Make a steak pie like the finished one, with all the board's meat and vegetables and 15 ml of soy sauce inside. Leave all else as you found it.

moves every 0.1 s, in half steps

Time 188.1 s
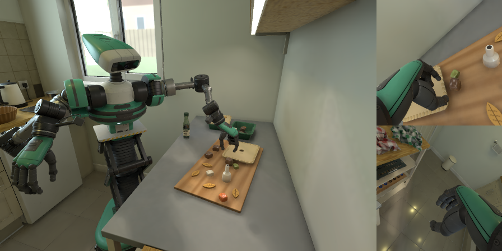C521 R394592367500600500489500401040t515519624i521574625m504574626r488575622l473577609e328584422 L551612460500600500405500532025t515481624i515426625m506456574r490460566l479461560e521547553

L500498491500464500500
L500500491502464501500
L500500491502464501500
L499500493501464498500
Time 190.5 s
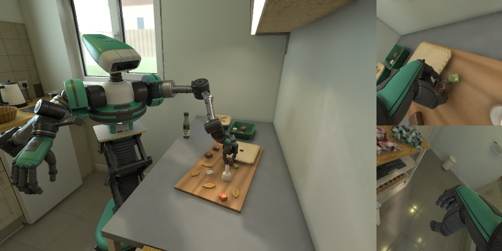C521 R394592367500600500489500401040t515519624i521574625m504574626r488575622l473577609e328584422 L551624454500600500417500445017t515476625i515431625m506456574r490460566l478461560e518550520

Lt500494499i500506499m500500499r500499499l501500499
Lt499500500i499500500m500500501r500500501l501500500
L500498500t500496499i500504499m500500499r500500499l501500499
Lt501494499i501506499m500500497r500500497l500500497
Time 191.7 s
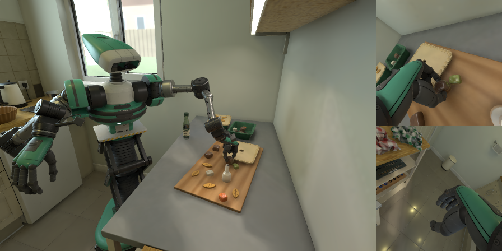C521 R394592367500600500489500401040t515519624i521574625m504574626r488575622l473577609e328584422 L551621454500600500417500445011t515471624i516435625m507456566r490459559l479460553e518548521

L510444521500496500500t500494499m500499498r500499499l500499499
L521448542500490500500
L535466567500486500500
L544486585500484500500
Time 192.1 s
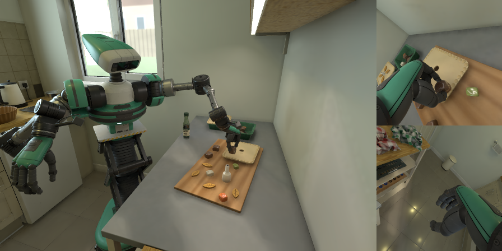C521 R394592367500600500489500401040t515519624i521574625m504574626r488575622l473577609e328584422 L557612465500600500421500438011t515471624i516435625m507455564r490459558l478459553e520545529

L545498592500484500500e510500568
L544500594500484500500e506498568
L542498595500484500500
L540498594500484500500
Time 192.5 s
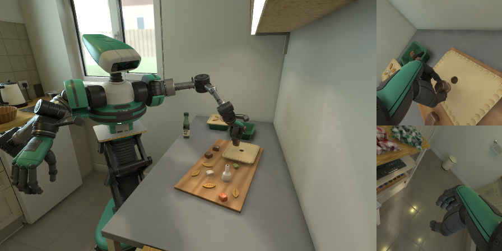C521 R394592367500600500489500401040t515519624i521574625m504574626r488575622l473577609e328584422 L566612486500600499429499429011t515471624i516435625m507455564r490459558l478459553e522546545

L539500596503484499500
L538498598503482499500
L533498598500484500500
L532498597500484500500
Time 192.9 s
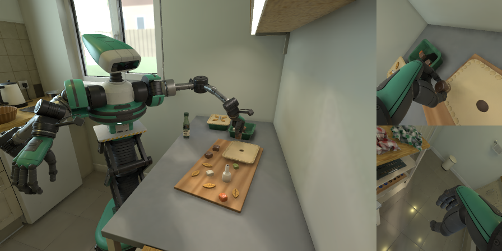C521 R394592367500600500489500401040t515519624i521574625m504574626r488575622l473577609e328584422 L574612507500600500438499421011t515471624i516435625m507455564r490459558l478459553e520550560

L529498598501484498500
L528498599501486498500
L525500600500486500500
L523500601502484501500
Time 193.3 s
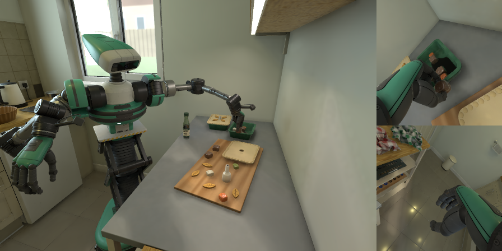C521 R394592367500600500489500401040t515519624i521574625m504574626r488575622l473577609e328584422 L580612529500600499448499415011t515471624i516435625m507455564r490459558l478459553e516555574

L523498601503486499500t501494498r500499499
L521498600501486498500
L518500601500486500500
L516500600500486500500e473526536
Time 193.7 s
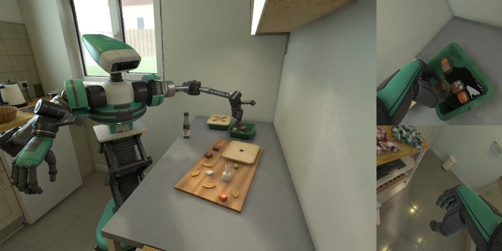C521 R394592367500600500489500401040t515519624i521574625m504574626r488575622l473577609e328584422 L584612552500600500457500410011t515471624i516435625m507455564r490458557l478459552e510559584

L516498596501488498500e475526532
L514498588501488498500e477518527
L510500568503490499500e485512517
L508500547502494501500
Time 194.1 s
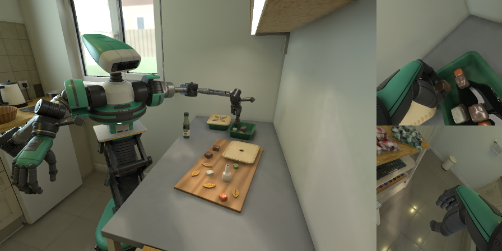C521 R394592367500600500489500401040t515519624i521574625m504574626r488575622l473577609e328584422 L587612569500600500465500406011t515471624i516435625m507455564r490458557l478459552e505564590

L504498522
L501498507
L500500500501500498500
hold
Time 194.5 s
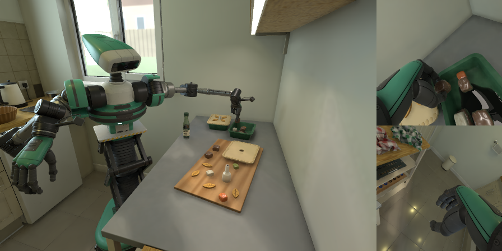C521 R394592367500600500489500401040t515519624i521574625m504574626r488575622l473577609e328584422 L587612570500600500465500406011t515471624i516435625m507455564r490458557l478459552e505564590

hold
hold
hold
L504506500500506500500
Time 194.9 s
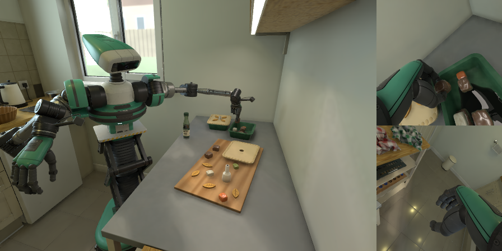C521 R394592367500600500489500401040t515519624i521574625m504574626r488575622l473577609e328584422 L588612570500600500465500406011t515471624i516435625m507455564r490458557l478459552e505564590

L508516502500512500500
L510532503500512500500
L508544502500510500500
L504546502
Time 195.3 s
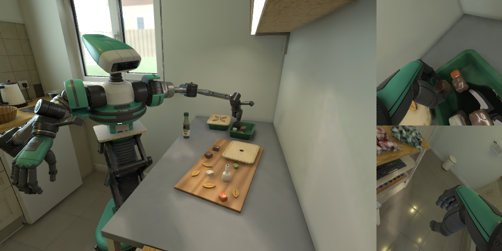C521 R394592367500600500489500401040t515519624i521574625m504574626r488575622l473577609e328584422 L590620571500600501457500410011t515471624i516435625m507455564r490458557l478459552e505564591

L500540500
L498532499
L498522499t501496500i500505499
L500510500t500499500i500502500
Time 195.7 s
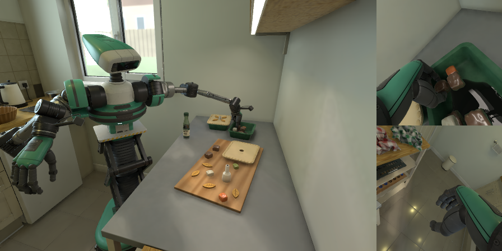C521 R394592367500600500489500401040t515519624i521574625m504574626r488575622l473577609e328584422 L590626570500600501457501410012t515472624i515435625m507455564r490458557l478459552e505564590

Lt500501500i500499500
hold
Lt500502500i500498500
Lt500502500i500497500
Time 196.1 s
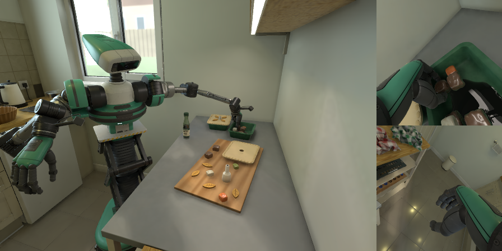C521 R394592367500600500489500401040t515519624i521574625m504574626r488575622l473577609e328584422 L590626571500600501457501410015t515474624i515433625m507455564r490458557l478459552e505564590

Lt500503500
Li500497500m500501503r500500502l500500502
Lt500502500m500501506r500501504l501502503
Ll501503503
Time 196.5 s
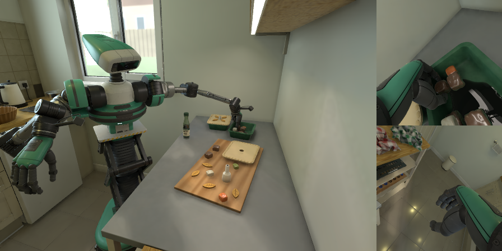C521 R394592367500600500489500401040t515519624i521574625m504574626r488575622l473577609e328584422 L590626571500600500457500410018t515476624i515430625m507456568r490458560l479460555e505564590

Lt500501500m499500506l501502503
Lm499500505r500500502l500501503
Lm500500503l500500502
Lm500500502r500500502
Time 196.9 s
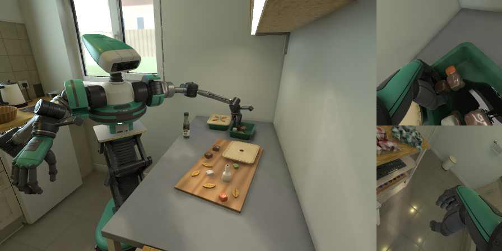C521 R394592367500600500489500401040t515519624i521574625m504574626r488575622l473577609e328584422 L590626571500600500457500410019t515477624i515429626m506457573r490459563l479462558e505564590

Lr500500502l500500501
L500496500
L500476500r500500502l500499501
L498452499t500503500i500497500
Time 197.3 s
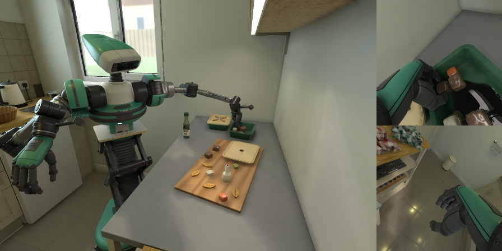C521 R394592367500600500489500401040t515519624i521574625m504574626r488575622l473577609e328584422 L590623571500600500457500410019t515477624i515429626m506457574r490459565l478461559e505564590

L493442492500504500500t500509500i500492500r500501501l500499501
L488444480500512500500r500501501
L475466461500522500500e487514512
L464488443500532500500
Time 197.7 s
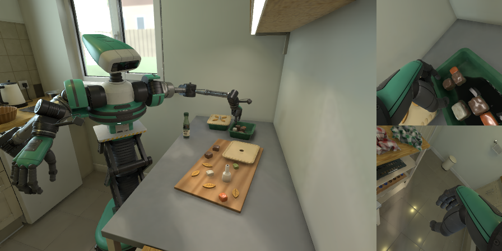C521 R394592367500600500489500401040t515519624i521574625m504574626r488575622l473577609e328584422 L585613564500600500446500416031t515485624i515421626m506457574r490460566l478461559e503565593

L457498434500536500500
L456502433499538502500
L457502434499538502500
L458500432499538502500e488508510
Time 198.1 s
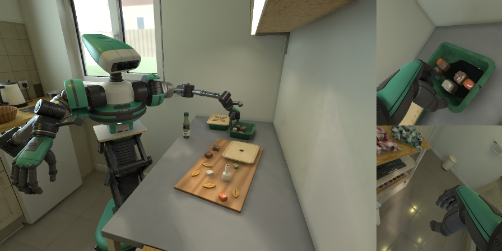C521 R394592367500600500489500401040t515519624i521574625m504574626r488575622l473577609e328584422 L576613550500600501425501434032t515486624i515421626m506457574r490460566l478461559e499567596

L457500434499538502500e493506505
L457500434499538502500e493506505
L457500434500536500500
L457498434498536499500
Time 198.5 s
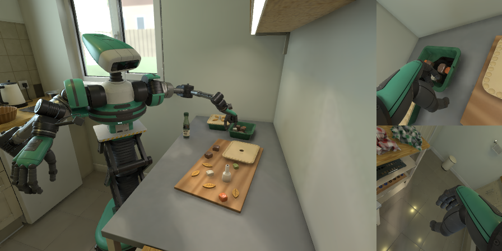C521 R394592367500600500489500401040t515519624i521574625m504574626r488575622l473577609e328584422 L567613535501600501409501458032t515486624i515421626m506457574r490460566l478461559e498568597

L457500434497538501500
L457500434499538502500
L456500433499538502500e508496493
L457500431499538502500e511498492
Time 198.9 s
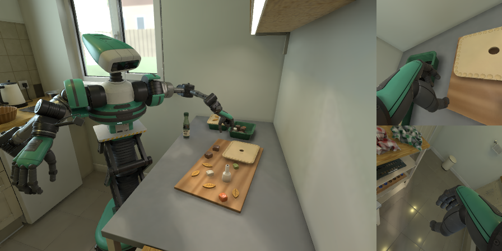C521 R394592367500600500489500401040t515519624i521574625m504574626r488575622l473577609e328584422 L557613520500600500401500485032t515486624i515421626m506457574r490460566l478461559e499566596

L457500434500538500500e512496490
L457498434500536500500e515492488
L457496434497536501500e516488486
L457502435499538502500e517490484
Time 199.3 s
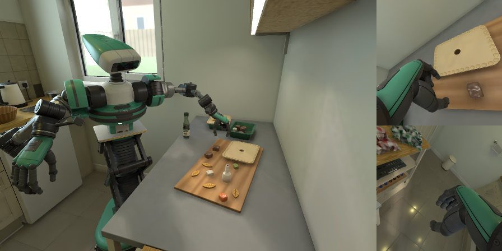C521 R394592367500600500489500401040t515519624i521574625m504574626r488575622l473577609e328584422 L548613505500600500401500514032t515486624i515421626m506457574r490460566l478461559e503565593

L460500437500536500500e519490480
L465500442500532500500
L472500454497526501500
L480500469497518501500
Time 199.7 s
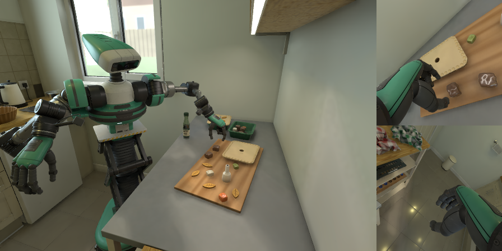C521 R394592367500600500489500401040t515519624i521574625m504574626r488575622l473577609e328584422 L541614494500600500406500535032t515486624i515421626m506457574r490460566l478461559e507562588

L489498486
L497498496500502500500
hold
hold
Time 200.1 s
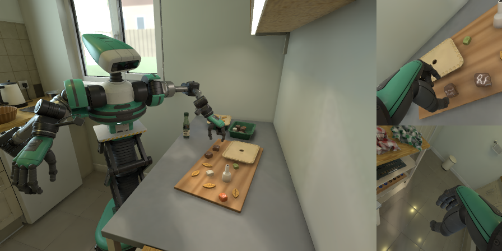C521 R394592367500600500489500401040t515519624i521574625m504574626r488575622l473577609e328584422 L540613493500600500407500537032t515486624i515421626m506457574r490460566l478461559e507562587

L500516500500498500500
L500532500500496500500t500499500
L500540500t500494500i500505500m500500499r500500499l501500499
L500542500t500497500i500502500m500500501r499500500l501500500
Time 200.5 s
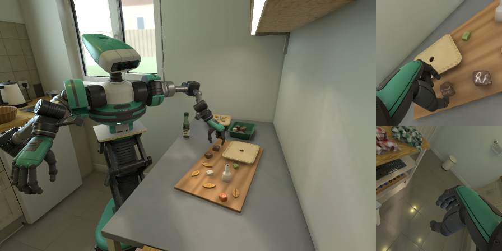C521 R394592367500600500489500401040t515519624i521574625m504574626r488575622l473577609e328584422 L540620493500600500407500536028t515483624i515423626m506457574r490460566l479461559e508561587

L498536499t500495500i500505500
L500528500t500496500i500505500m500500501r500500501
L500516500
Lt500499500m500500499
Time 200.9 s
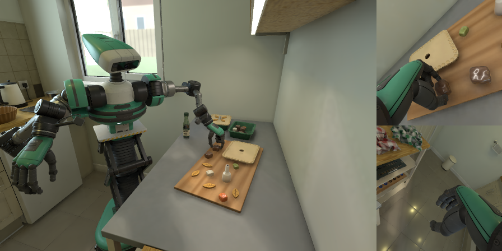C521 R394592367500600500489500401040t515519624i521574625m504574626r488575622l473577609e328584422 L540626493500600500407500536021t515479624i516428626m506457575r490460566l479461559e509561585

Lt500494499i500507498m500500497r500500498l500500498
Lt500497500i500503500m500499500r499500500l500501500
Lt500501500i500501500m500500501
Lt500497500i500504500m500500501r500499500
